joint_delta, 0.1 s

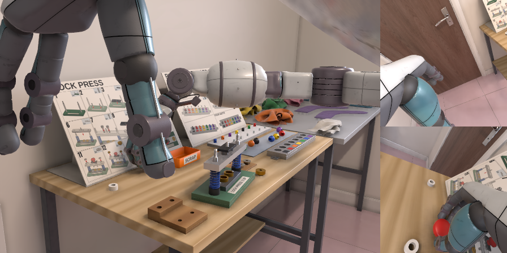R joints 122 36 -85 63 106 -58 -36, 963 -189 34, 0 0 -100, 55 84 0, 36, tips 21 30 154, 34 86 155, 9 86 155. L joints 132 85 -62 123 86 -88 37, 598 428 307, 0 0 -100, -100 0 0, 119, tips 22 14 152, 30 -130 154, 6 -130 154. Torso joints 268. Base. Camera 396 625 387, 45 -86 -24, -88 -47 2

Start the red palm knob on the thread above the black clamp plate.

R500500500500500500500485t501509498i499499499m500497498 B500500500
